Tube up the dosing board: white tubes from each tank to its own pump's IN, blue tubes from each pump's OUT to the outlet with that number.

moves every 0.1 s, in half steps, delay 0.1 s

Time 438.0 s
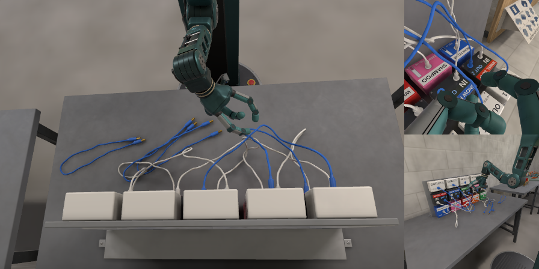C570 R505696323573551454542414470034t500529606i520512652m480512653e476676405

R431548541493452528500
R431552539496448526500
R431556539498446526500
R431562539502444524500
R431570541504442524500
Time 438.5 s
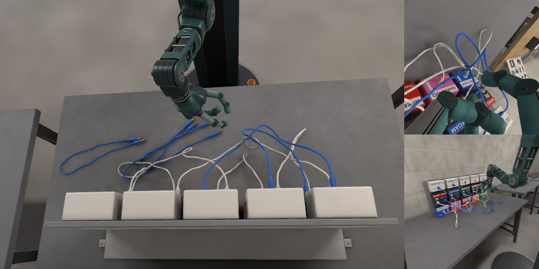C570 R485711335572568487569427503034t500529606i520512652m480512653e473676404

R433582539506440520500
R435590537508440518500
R445590531508448514500
R462582523508460510500
R478572516504474508500
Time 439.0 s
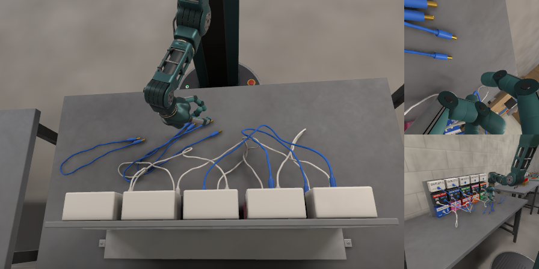C570 R469733345559577525569436534034t500529606i520512652m480512653e470674398

R488560508502486506500
R496548502
R500536498
R502520498
hold
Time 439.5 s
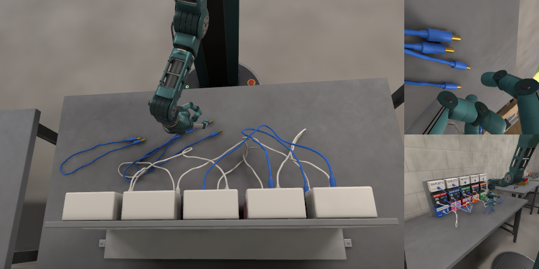C570 R466746347554578532567437539034t500529606i520512652m480512653e469673395

hold
hold
R502518504498510504500
R504536504496516508500
R504548504496516508500
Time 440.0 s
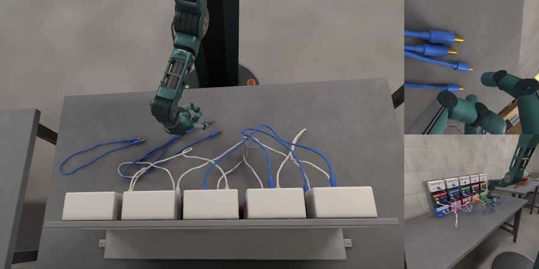C570 R466747347554579530569438538034t500529606i520512652m480512653e469674396

R502544498
R500538498498504502500
R500528498
R500520500
R500514500
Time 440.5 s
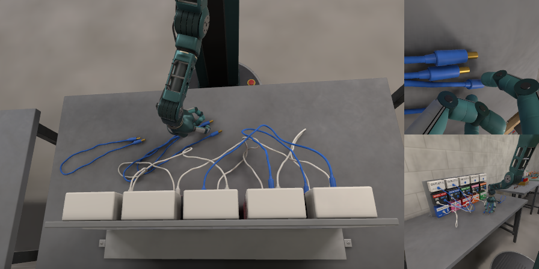C570 R467758347553581524574442533034t500529606i520512652m480512653e469673395

R500508500500498500500
hold
R500500500
hold
Ri490494501
Ri483490496m505497500
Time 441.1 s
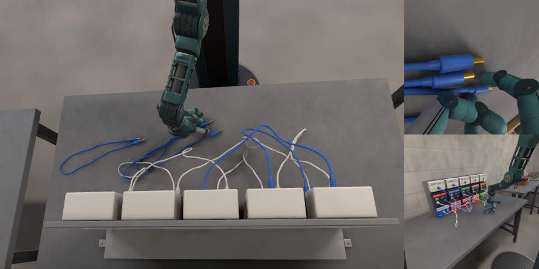C570 R467760347553581525574442534034t500529606i520512652m480512653e469673394

Ri493496498m518489494
Ri481489491m519489494
Ri479488487m519489491
Ri478488487m520488489
Rm520488488
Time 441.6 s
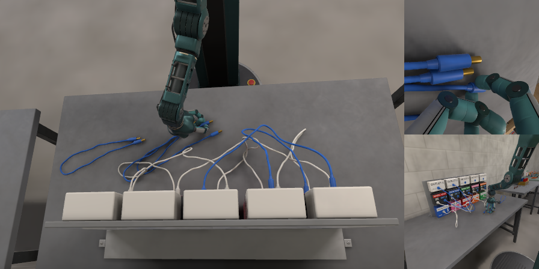C570 R467759347553581525573441534021t500529606i512507652m488507652e469673394

hold
hold
hold
hold
R500490500
R500470500
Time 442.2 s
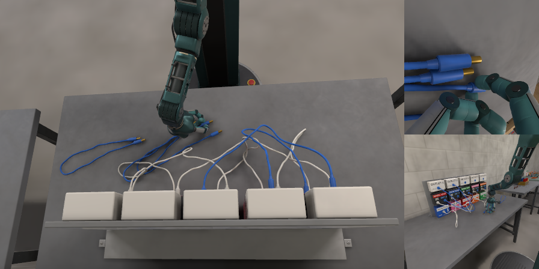C570 R467759347553581524573441534021t500529606i512507652m488507652e469673395

R500444500
R500428500
R500432500
R500448500
R500472500
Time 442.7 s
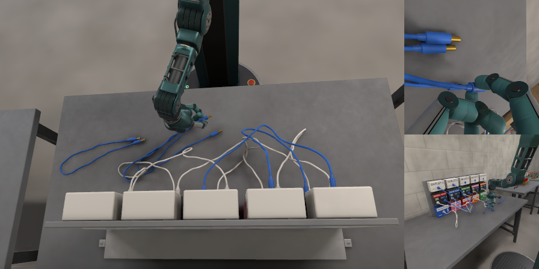C570 R467745347553582524574442534021t500529606i512507652m488507652e471675400

R500490500
hold
hold
R484488488502516502500
R465476471504532506500
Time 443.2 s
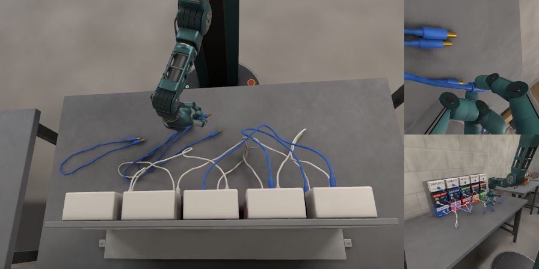C570 R466742346554581523575442531021t500529606i512507652m488507652e471675400

R445464455504546510500
R433458447504556512500
R423452441504564514500
R421450439502568516500
R419448436500570516500
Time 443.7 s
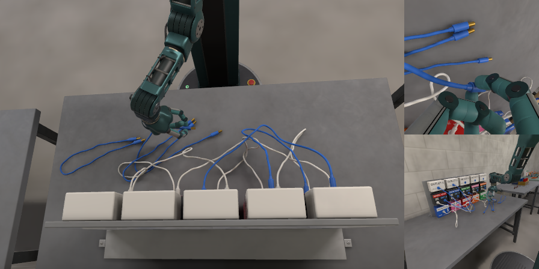C570 R451732334551586501586449493021t500529606i512507652m489507652e465672392

R419448434496570518500
R419448432494568518500
R421448433492568520500
R419448430490568520500
R419448430486566522500
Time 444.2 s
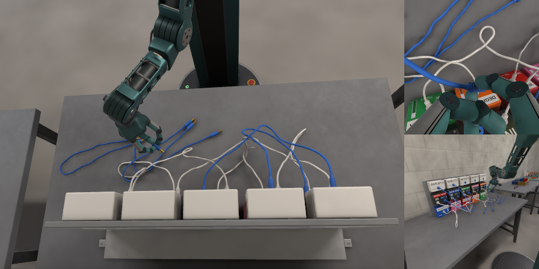C570 R427717314525592469570461440021t500529606i512507652m489507652e456664379

R421448431482566522500
R423448433480564524500
R429450437478558522500
R435454441478552520500
R445462449478544518500
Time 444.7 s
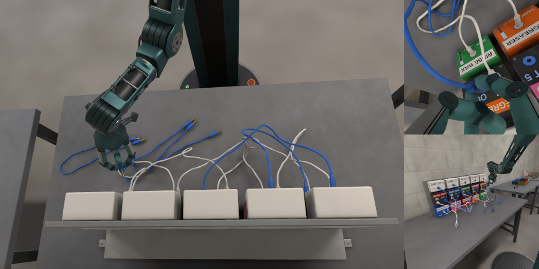C570 R407704296485585450538458418021t500529606i512507652m489507652e452655369

R455466457478536516500
R467474467482528512500
R474478476486520510500
R486488488492510506500
R494496496
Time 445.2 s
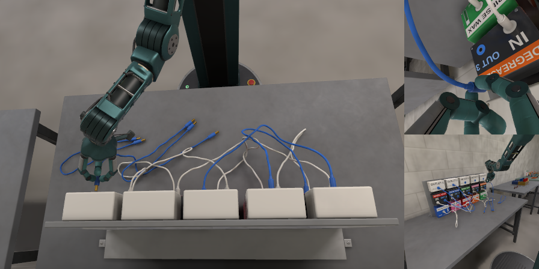C570 R398698288465575444524449417021t500529606i512507652m489507652e451651365

hold
hold
hold
R500508500e500510500
R502522500e500524500
R502540500e500538500
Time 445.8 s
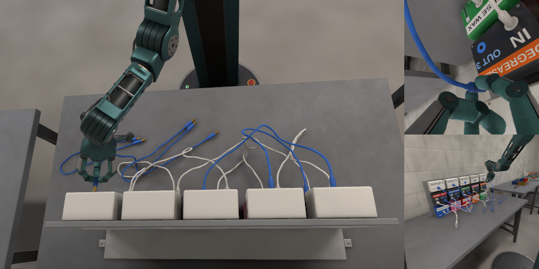C570 R397699288465575444524449417021t500529606i512507652m489507652e451652365

R500552500e500544500
R500554500e500546500
R500548500500502500500e500544500
R500544500e500542500
R500540502e500542500
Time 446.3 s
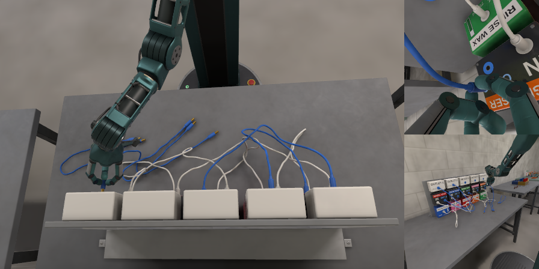C570 R397713288465575444523449417021t500529606i512507652m489507652e451665365

R500538502e500542500
R500536500e500542500
R500526500e498538498
hold
hold
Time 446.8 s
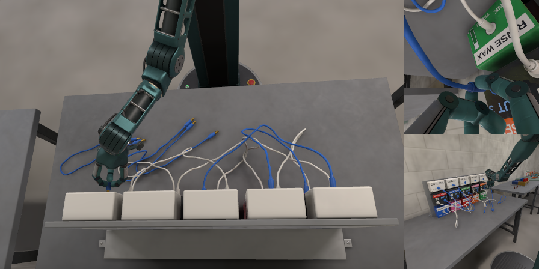C570 R397720288465575444523449417021t500529606i512507652m489507652e451674365

hold
hold
hold
R500502498498496494500
R500502496494492490500
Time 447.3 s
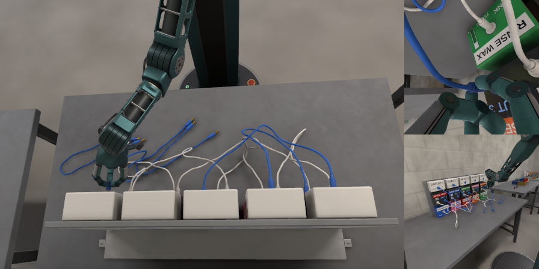C570 R397720288465575444523449417021t500529606i512507652m489507652e451674365

R498502498492492488500
R500502498492492488500
R500500496494494492500
R500500492
R500500490
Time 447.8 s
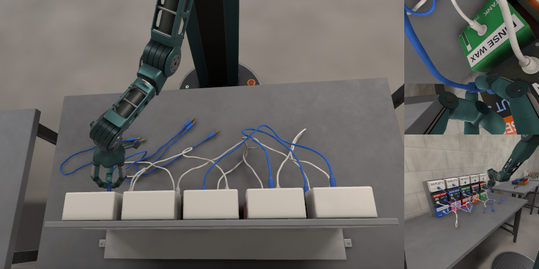C570 R398721287476574438524442422021t500529606i512507652m489507652e448674366

R500500490
R500500490
R500500492
R500500492
R500500492
